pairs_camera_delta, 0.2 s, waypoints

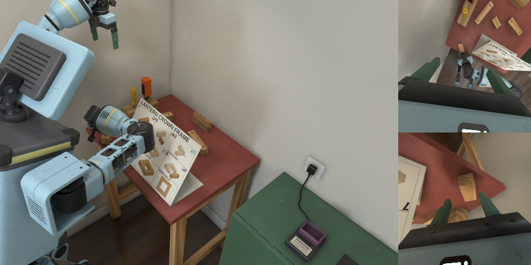R -457 -2 1487, -4 33 94, -100 -9 -1, 64. L -391 -380 1253, -6 74 67, 82 41 -39, 110. Base. Camera 1072, 8 -76 -65

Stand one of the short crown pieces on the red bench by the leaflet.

R: position x=-3 y=+6 z=+5 rotation rx=+0.3 ry=-0.5 rz=-0.7 | L: position x=+0 y=+0 z=+0
